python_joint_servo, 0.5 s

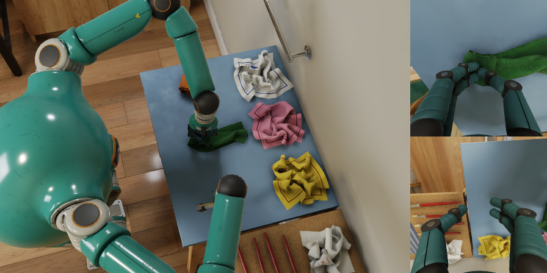R joints 113 84 -84 123 99 -80 -27, 429 -237 881, -1 0 -100, -1 100 0, 40, tips 0 -29 145, 12 28 147, -12 28 147. L joints 136 41 -120 107 -72 50 62, 448 54 791, -2 1 -100, 95 -30 -2, 0, tips 0 8 144, 12 -7 146, -12 -5 146. Torso joints 390. Base. Camera 228 -532 2180, 15 38 -91, 96 -26 5
right.servo_j([1.967, 1.465, -1.462, 2.152, 1.731, -1.399, -0.467])
right.gripper.move(0.040)
right.move_thumb(0.000, -0.029, 0.145)
right.move_index(0.012, 0.028, 0.147)
right.move_middle(-0.012, 0.028, 0.147)
left.servo_j([2.369, 0.722, -2.099, 1.864, -1.258, 0.878, 1.075])
left.gripper.move(0.000)
left.move_thumb(0.000, 0.008, 0.144)
left.move_index(0.012, -0.007, 0.146)
left.move_middle(-0.012, -0.005, 0.146)
torso.move(0.390)
base.move(0.000, 0.000, 0.000)

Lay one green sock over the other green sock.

right.move_thumb(0.000, -0.030, 0.145)
right.move_index(0.012, 0.029, 0.147)
left.servo_j([2.217, 0.611, -1.985, 1.463, -0.905, 1.283, 0.712])
left.move_thumb(0.000, 0.008, 0.145)
left.move_index(0.012, -0.008, 0.147)
left.move_middle(-0.012, -0.007, 0.146)
